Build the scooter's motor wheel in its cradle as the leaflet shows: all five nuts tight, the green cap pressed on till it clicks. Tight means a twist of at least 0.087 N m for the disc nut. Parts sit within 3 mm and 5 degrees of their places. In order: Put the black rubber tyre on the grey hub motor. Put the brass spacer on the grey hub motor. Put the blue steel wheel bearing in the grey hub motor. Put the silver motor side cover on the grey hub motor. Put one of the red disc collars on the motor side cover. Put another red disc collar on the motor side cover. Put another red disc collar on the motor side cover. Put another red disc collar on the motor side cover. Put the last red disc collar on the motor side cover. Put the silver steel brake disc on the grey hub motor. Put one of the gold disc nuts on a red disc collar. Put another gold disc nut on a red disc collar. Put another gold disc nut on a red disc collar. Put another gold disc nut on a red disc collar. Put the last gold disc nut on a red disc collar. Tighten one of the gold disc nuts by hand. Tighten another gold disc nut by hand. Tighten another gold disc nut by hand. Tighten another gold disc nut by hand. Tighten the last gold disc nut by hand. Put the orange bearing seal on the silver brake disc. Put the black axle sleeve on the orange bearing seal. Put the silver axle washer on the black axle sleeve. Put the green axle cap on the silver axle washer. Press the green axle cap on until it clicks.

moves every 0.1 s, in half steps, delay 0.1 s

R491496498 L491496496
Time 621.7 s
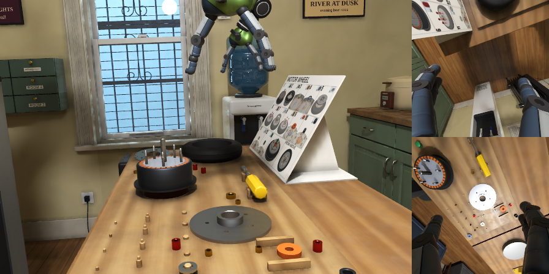C510 R510495408500600500594500467126t500425646i512574647m488574647e445409408 L534496589499600500406500533126t500575645i512426647m488426647e475408553

R504498484498498492500 L508494490503506497500
R524498463496492483500e493542487 L533494477510516491500e503554470
R539498441494490475500e487556481 L553490464515526488500e492604451
R546498429493488471500e484562477 L552486452519528485500e481628441
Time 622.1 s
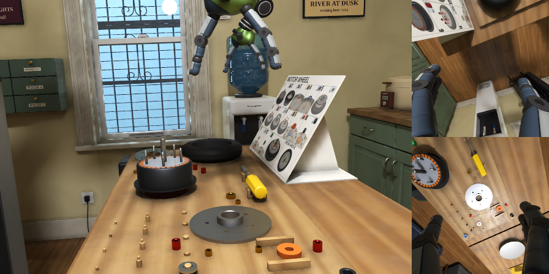C510 R515495404507600498595493470126t500425646i512574647m488574647e444413406 L539495588503600504408501540126t500575645i512426647m488426647e475415549

R543494427491488471500e486538477 L535486450518522481500
R538490431491486471500e490534478 L507490461514512476500
R531486434489488474500 L485496475511504470500
R525484434487488474500 L473500484510498465500
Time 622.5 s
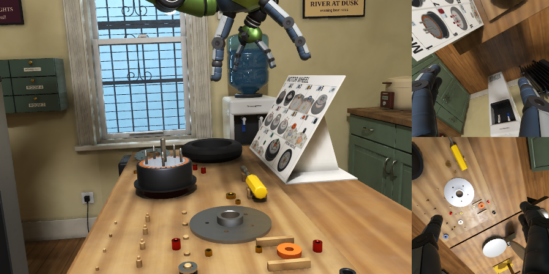C510 R523495392522597495595477477126t500425646i512574647m488574647e442421402 L544494581515598512413508548126t500575645i512426647m488426647e467440541

R521480435487488472500 L469500485510496458500
R505488445487486472500 L464500480510494456500
R490496461490488476500 L461500475510492458500
R483502482491490482500 L463500476506492467500
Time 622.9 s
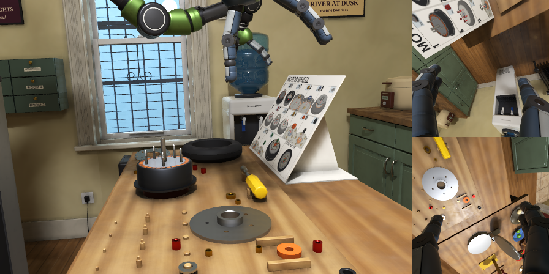C510 R526493383536593490592463486126t500425646i512574647m488574647e436435400 L540494579537591517415525547126t500575645i512426647m488426647e453459537

hold
hold
R496498501
hold
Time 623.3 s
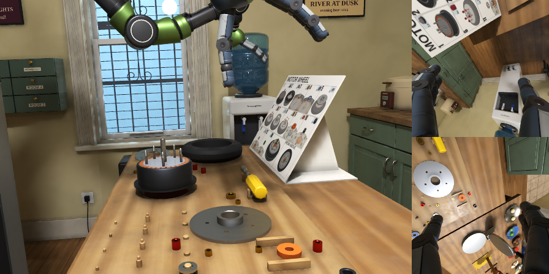C510 R525493382541591489590458489126t500425646i512574647m488574647e432441400 L537494577544588519417532545126t500575645i512426647m488426647e448465535

L498498499
hold
hold
L493494496
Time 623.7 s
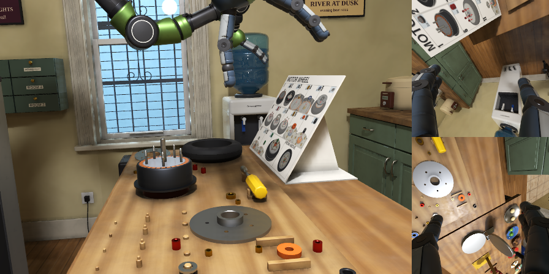C510 R525493382541591489590458489126t500425646i512574647m488574647e432442400 L538494577544588519417532545126t500575645i512426647m488426647e448465535

L493494496
L493494496
hold
hold
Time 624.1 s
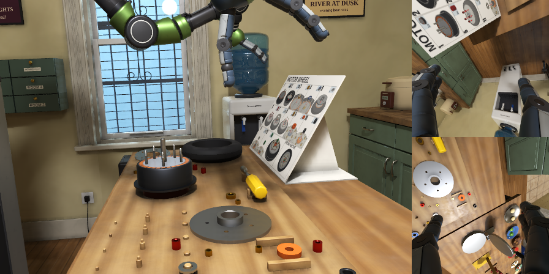C510 R525493382541591489590458489126t500425646i512574647m488574647e432441400 L537494577544588519417532545126t500575645i512426647m488426647e447465535

hold
R486502495496496484500 L484500477502496483500
R473506492491492471500 L470504454500490469500
R453510487484486463500 L454508431499486457500
R437510479480480464500 L446506419495484454500
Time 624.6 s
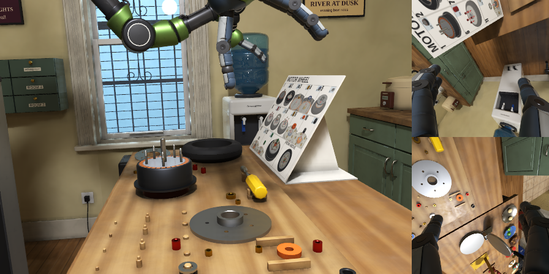C510 R524494382549586488586450492126t500425646i512574647m488574647e424453402 L535494573551583521419539543126t500575645i512426647m488426647e439472531

R421514475477474473500 L439508404489482455500
R412518471473468482500 L434512393481480457500
R407520468470466495500 L431514383474480463500
R405522466468464504500 L428516380469480469500
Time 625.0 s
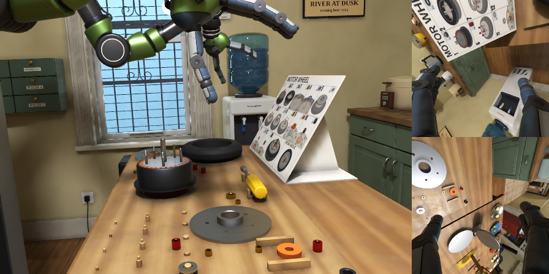C510 R512496378563576486578438512126t500425646i512574647m488574647e407469403 L526496557568569523427561531126t500575645i512426647m488426647e420482523

R405520466470464512500 L428516378465482474500
R405520466471464518500 L427516376462482481500
R407520468474466521500 L427514376459484486500
R409520467475466525500 L427512376458484490500
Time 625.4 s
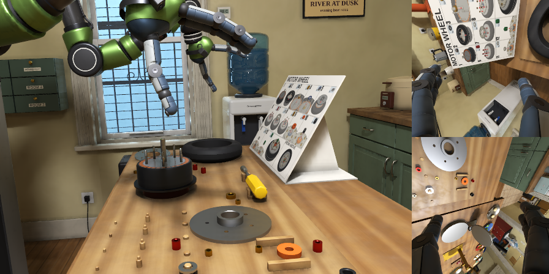C510 R497499372561578486576447538126t500425646i512574647m488574647e395477404 L515498537576563518435575510126t500575645i512426647m488426647e403486519

R412520469478466526500 L427514376457486494500
R416518470481466530500 L428514378456486499500
R418516471483466531500 L430514377455488503500
R423516472486468533500 L430514377455488509500
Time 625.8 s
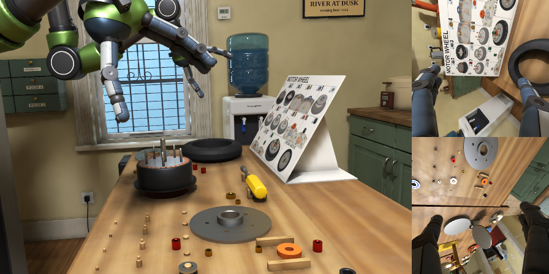C510 R482503367552585487573464558126t500425646i512574647m488574647e387480405 L503501517577564510438577486126t500575645i512426647m488426647e391487517

R425514474488468534500 L430514377456486513500
R427514473490468535500 L430514377455486520500
R429514473495468536500 L432512379458486523500
R432514476497468538500 L435512380459486527500
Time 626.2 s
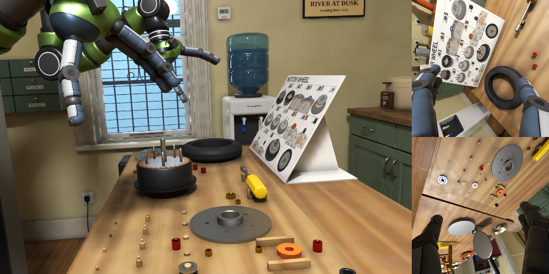C510 R470506363537592490566481573126t500425646i512574647m488574647e383482404 L491503497571570500435566463126t500575645i512426647m488426647e385487518

R436514477502470539500 L435512382464486530500
R436512477501470537500 L438512386468484535500
R432514474502466531500 L439510390473484540500
R420516471500460525500 L444510394478482543500
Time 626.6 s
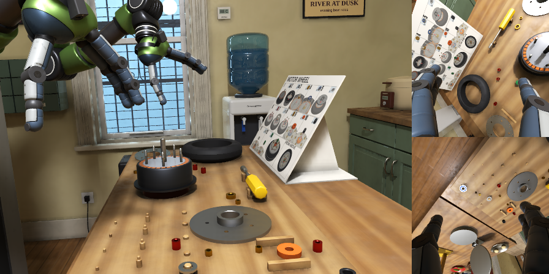C510 R459508359518598495554494584126t500425646i512574647m488574647e381482403 L481505478559581492430546446126t500575645i512426647m488426647e386487519

R412520469499456519500 L445508398482482544500
R405522468498454517500 L448510402487482545500
R403522467500454515500 L449508404493482545500
R403520467499454513500 L452508407498480548500
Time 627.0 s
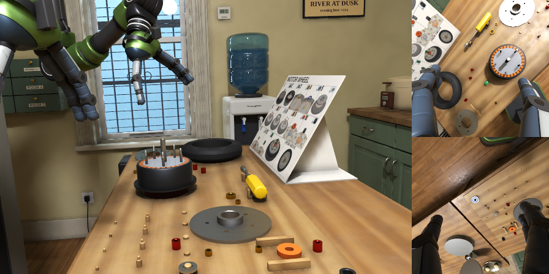C510 R445512354508600498533499595126t500425646i512574647m488574647e371485405 L472507461539592489428523435126t500575645i512426647m488426647e394487515

R405520466501454512500 L455508410504480547500
R410520469501456510500 L458508416507480546500
R435514479500468508500 L459508420511480543500
L461506427512480538500
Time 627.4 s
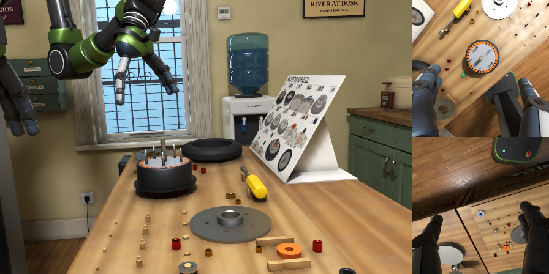C510 R430515349501600500508499600126t500425646i512574647m488574647e360487409 L464509447515599495432506427126t500575645i512426647m488426647e403486508

L471504450509486527500
hold
L494500491501498506500
hold
